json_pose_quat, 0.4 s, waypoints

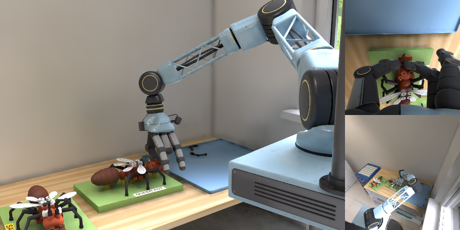R 702 -75 848, -16 6 -99, -96 24 17, 6, tips 0 -17 158, 30 95 176, 0 13 160, -30 94 176. Camera -353 921 1361, 69 -69 -23, -71 -70 -2
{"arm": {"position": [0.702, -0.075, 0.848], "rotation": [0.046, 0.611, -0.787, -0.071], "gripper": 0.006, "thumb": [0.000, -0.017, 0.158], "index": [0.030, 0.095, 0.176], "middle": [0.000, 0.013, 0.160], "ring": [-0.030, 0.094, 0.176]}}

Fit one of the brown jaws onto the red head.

{"arm": {"position": [0.701, -0.074, 0.837], "rotation": [0.050, 0.611, -0.787, -0.074], "gripper": 0.000, "thumb": [0.000, -0.009, 0.154], "middle": [0.000, 0.001, 0.154]}}
